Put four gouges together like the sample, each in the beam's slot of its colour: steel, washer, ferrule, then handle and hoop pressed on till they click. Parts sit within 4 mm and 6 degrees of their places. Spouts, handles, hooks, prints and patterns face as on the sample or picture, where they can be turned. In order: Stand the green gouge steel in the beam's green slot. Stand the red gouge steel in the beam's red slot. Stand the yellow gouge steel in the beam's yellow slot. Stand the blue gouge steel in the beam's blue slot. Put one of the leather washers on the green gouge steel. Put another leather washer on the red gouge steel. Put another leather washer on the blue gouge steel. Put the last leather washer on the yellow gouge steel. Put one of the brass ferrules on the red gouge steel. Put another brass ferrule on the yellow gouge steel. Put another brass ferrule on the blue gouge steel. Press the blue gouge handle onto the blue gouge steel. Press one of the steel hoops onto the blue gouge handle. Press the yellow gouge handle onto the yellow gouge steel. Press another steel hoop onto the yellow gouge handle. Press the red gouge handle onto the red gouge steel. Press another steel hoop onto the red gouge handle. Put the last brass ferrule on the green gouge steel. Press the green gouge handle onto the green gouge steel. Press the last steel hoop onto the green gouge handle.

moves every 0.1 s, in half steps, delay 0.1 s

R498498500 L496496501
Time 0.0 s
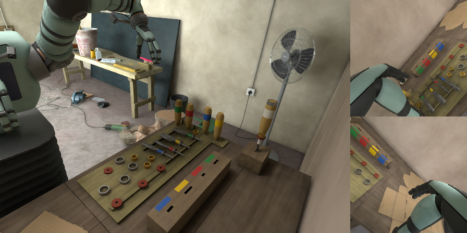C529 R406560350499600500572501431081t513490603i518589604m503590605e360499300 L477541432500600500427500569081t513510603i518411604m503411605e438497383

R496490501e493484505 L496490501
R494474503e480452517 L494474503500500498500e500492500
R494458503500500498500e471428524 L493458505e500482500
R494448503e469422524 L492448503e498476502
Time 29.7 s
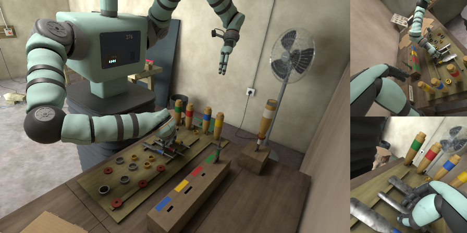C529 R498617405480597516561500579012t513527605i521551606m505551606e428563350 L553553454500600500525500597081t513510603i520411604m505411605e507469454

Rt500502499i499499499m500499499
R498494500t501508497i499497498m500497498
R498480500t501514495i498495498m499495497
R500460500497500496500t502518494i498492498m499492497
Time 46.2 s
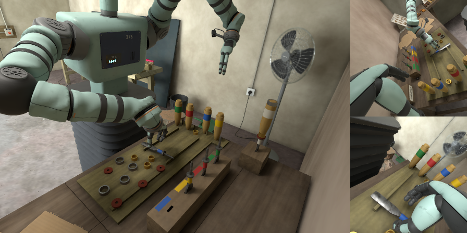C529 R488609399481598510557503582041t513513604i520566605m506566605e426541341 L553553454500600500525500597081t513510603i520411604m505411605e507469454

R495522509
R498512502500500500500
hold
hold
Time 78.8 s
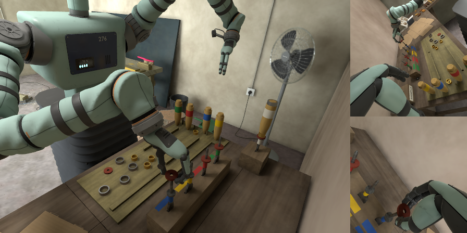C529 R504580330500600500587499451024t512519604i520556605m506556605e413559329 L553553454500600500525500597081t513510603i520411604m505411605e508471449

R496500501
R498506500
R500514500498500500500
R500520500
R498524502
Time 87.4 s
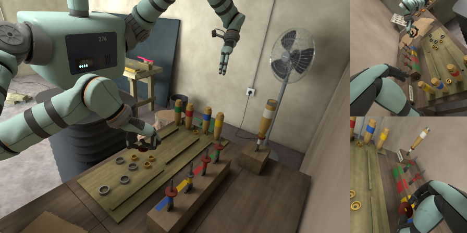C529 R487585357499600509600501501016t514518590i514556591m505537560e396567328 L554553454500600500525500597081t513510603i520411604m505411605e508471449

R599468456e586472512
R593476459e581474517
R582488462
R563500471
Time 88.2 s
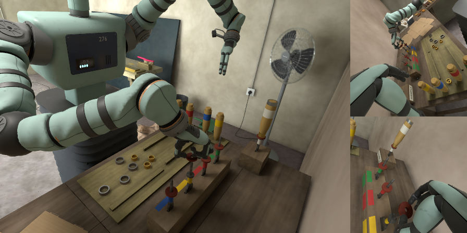C529 R516582344500600509600500501016t514518590i514556591m505537560e423559334 L554553454500600500525500597081t513510603i520411604m505411605e508471449

hold
hold
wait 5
R498500500
R500504498
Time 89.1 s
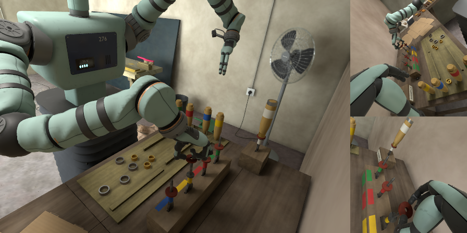C529 R516583344500600509600500501016t514518590i514556591m505537560e423560334 L554553454500600500525500597081t513510603i520411604m505411605e508471449

R500506498502500500500
R498508500
R498514502
R498520502
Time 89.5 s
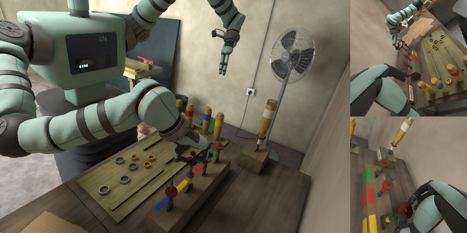C529 R516585344500600510600500501016t514518590i514556591m505537560e423560334 L554553454500600500525500597081t513510603i520411604m505411605e508471449

R498530500
R498536500
R498528500
R498518502
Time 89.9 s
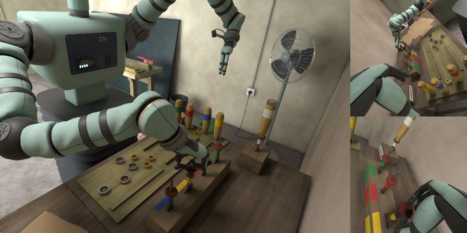C529 R516591344500600510600500501016t514518590i514556591m505537560e422564336 L554553454500600500525500597081t513510603i520411604m505411605e508471449

R496508503
hold
R498496500
hold
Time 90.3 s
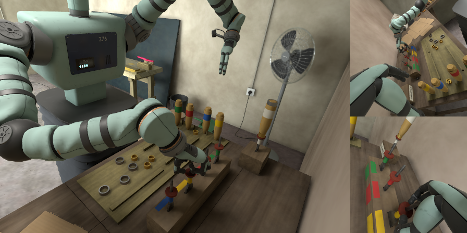C529 R516594344500600510600500501016t514518590i514556591m505537560e421565337 L554553454500600500525500597081t513510603i520411604m505411605e508471449

Rt499500500
R498498500t499500500
Rt500499500i500501500
R496496501t500499500i500502500
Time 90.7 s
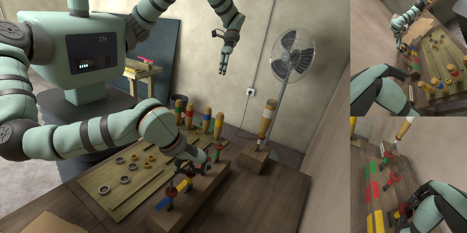C529 R516594344500600510600500501016t514518590i514556591m505537560e421565337 L554553454500600500525500597081t513510603i520411604m505411605e508471449

R496490501t500498500i499503500
R498474500t500497500i500503500
R498454502t499495500i499507500m500500501
R496434503t499497500
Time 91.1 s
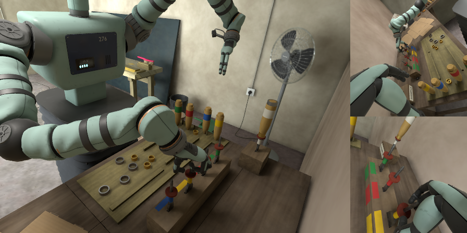C529 R516591344500600510600500501020t514515590i514560592m505537560e422563335 L554553454500600500525500597081t513510603i520411604m505411605e508471449

R495422505t500499500m500500502
R484436518
R476462532
R478486529
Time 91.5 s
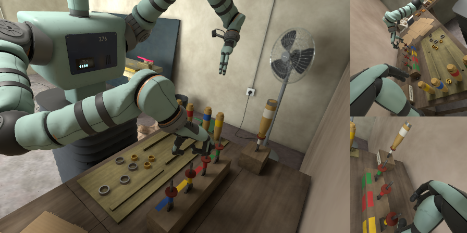C529 R515578346500600510600500501025t513513590i513565592m505537562e422558333 L554553454500600500525500597081t513510603i520411604m505411605e508471449

R484500518
R491504509
hold
hold
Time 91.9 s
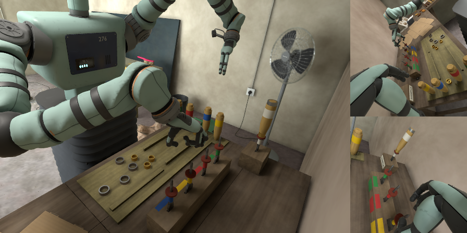C529 R512577350500600510600500501025t513513590i513565592m505537562e421558332 L554553454500600500525500597081t513510603i520411604m505411605e508471449

hold
hold
Rt500499503i500503504m500500503
Rt501493510i501511511m499504519
Rt502484513i503518512m499524537
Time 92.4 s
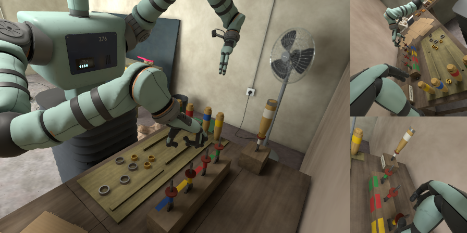C529 R512578350500600510600500501026t513513592i513567594m505536564e421558332 L554553454500600500525500597081t513510603i520411604m505411605e508471449

Rt499479509i504518507m500544537
Rt499483503i505512502m501544523
Rt499492500i505505500m501533507
Rt499497500i503502501m501516501
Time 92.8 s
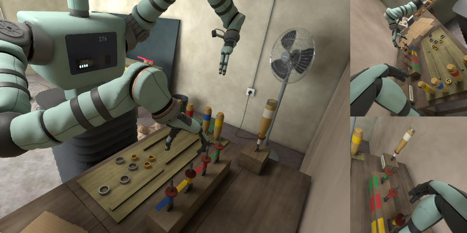C529 R512578350500600510600500501079t513492603i518588604m505578605e421558332 L554553454500600500525500597081t513510603i520411604m505411605e508471449

Rt499498500
hold
hold
R489488512498500498500t500503501i500494501m500498500
R480482527496500499500t500508501i500488501m500492499
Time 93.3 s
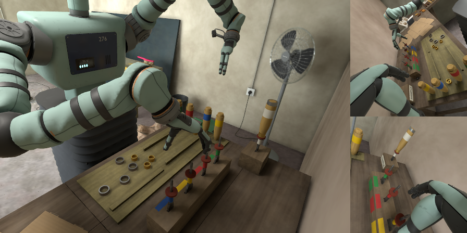C529 R512578350500600510600500501081t512489603i520589604m505589606e421558332 L554553454500600500525500597081t513510603i520411604m505411605e508471449

R465500551496500501500t500511501i500486501m500489500e488516502
R449524572494500501500t500512500i500488500m500489500e479532509
R441542583494500499500t500512500i500488500m500488500e474542514
R439556587494500501500t500512500i500489500m500488500e472548520
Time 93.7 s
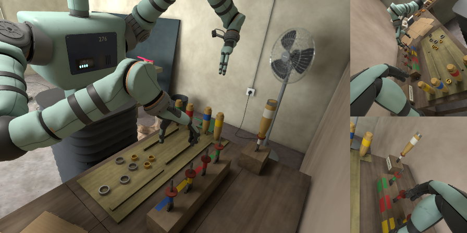C529 R503580363501600505600499501060t513502604i520573605m505577605e416564333 L554553454500600500525500597081t513510603i520411604m505411605e508471449

R441568585494500501500t500507500i500495500m500488500e473556526
R445574580496498501500t500505500i500496500m500495500e472558532
R451580569496498501500t500504500m500496500
R460582558t500504500
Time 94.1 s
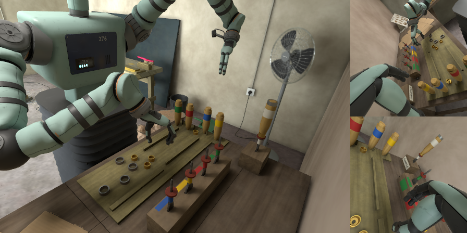C529 R492593379501600502600499501042t513511604i520565605m505566605e411574338 L554553454500600500525500597081t513510603i520411604m505411605e508471449

R471578540498500500500t500501500
R483566523t500505499i500497499m500496499
R491548509t500501500i500499500m500499500
R496532503t500501500i500501500
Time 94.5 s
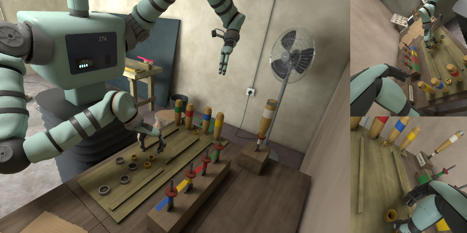C529 R486611388501600500600499501036t513514604i520563605m505563605e404583345 L554553454500600500525500597081t513510603i520411604m505411605e508471449

R498514500
Rm500501500
hold
hold
R498510500t500505500i500495500m500495500
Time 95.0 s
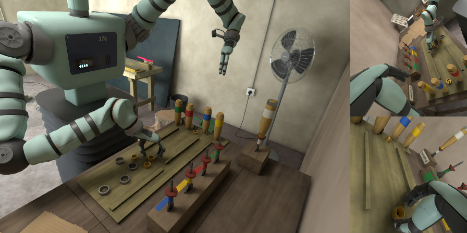C529 R486615388500600500600500501036t512515604i520563605m505563605e402585346 L554553454500600500525500597081t513510603i520411604m505411605e508471449

R498520500
R498516500t500505500i500495500m500495500
R498506500t500504500i500495500m500495500
R498502500t500504500i500495500m500495500
